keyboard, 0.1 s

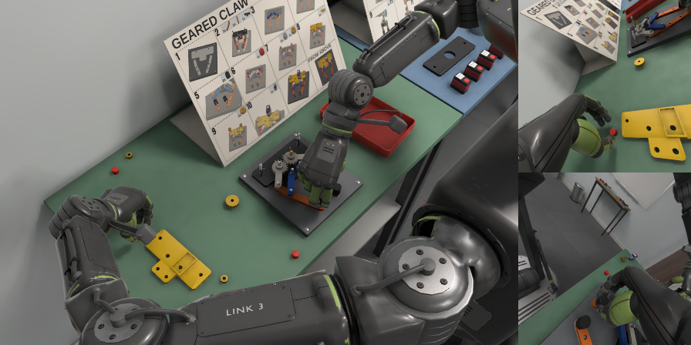R 131 864 539, -3 100 -7, -42 -8 -90, 8, tips 14 35 124, 23 58 125, 5 58 125, -10 43 56, -22 42 50. L -232 879 476, 1 100 -1, -26 -1 -96, 22, tips 15 -28 124, 24 -65 125, 6 -66 125, -10 -40 66, -21 -39 60. Base. Camera 915, 0 82 57, 100 0 0

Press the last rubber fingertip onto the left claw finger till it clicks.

R> f3 x8
